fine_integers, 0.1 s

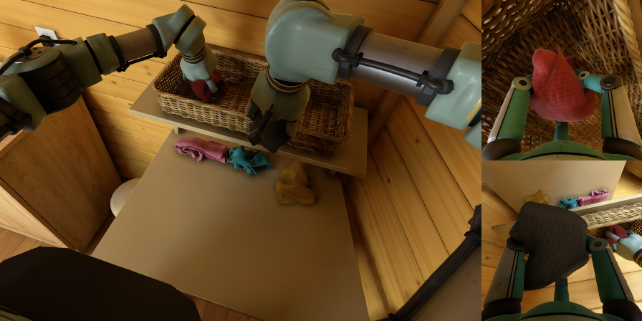R 531 -141 491, 38 8 -92, 58 75 30, 16, tips 0 -21 146, 13 7 147, -12 6 147. L 755 86 360, 47 0 -88, 87 -14 47, 25, tips 0 25 146, 15 -8 146, -17 -10 146. Base. Camera 118 -174 874, 60 13 -79, 29 -95 7
53052,-14096,49107,9509,26227,2980,1643,0,-2116,14647,1254,688,14672,-1178,589,14670,75537,8578,35952,20919,18153,5241,2478,0,2502,14592,1473,-821,14624,-1678,-952,14606,0,0,0

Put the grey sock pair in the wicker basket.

53041,-14121,49134,9513,26228,2983,1306,0,-2055,14627,987,581,14571,-1008,556,14607,75549,8552,35987,20926,18155,5244,4252,0,3752,14742,2723,-1571,14774,-2828,-1652,14756,20,-2,-3
